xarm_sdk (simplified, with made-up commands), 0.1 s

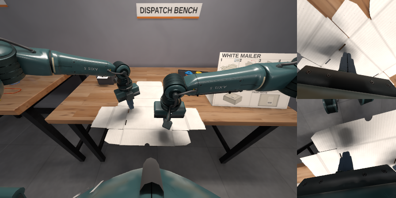R 387 -70 832, 12 -1 -99, 0 100 -1, 0. L 497 104 821, 0 -9 -100, 51 -85 8, 0. Base. Head 1 40. Camera 114 2 1199, 76 2 -64, 2 -100 0
right.set_servo_cartesian([387.3, -70.3, 832.1, -179.2, 6.7, -179.9])
right.set_gripper_position(0)
left.set_servo_cartesian([497.5, 103.5, 821.2, 175.4, 2.6, 30.8])
left.set_gripper_position(0)
base.move(0.0, 0.0, 0.0)
head.move(1.2, 40.1)

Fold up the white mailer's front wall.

right.set_servo_cartesian([337.8, -65.3, 831.0, -178.7, 8.2, -179.8])
left.set_servo_cartesian([497.6, 103.7, 821.5, 177.1, 4.4, 58.9])
left.set_gripper_position(39)
base.move(-0.1, 0.0, 0.0)
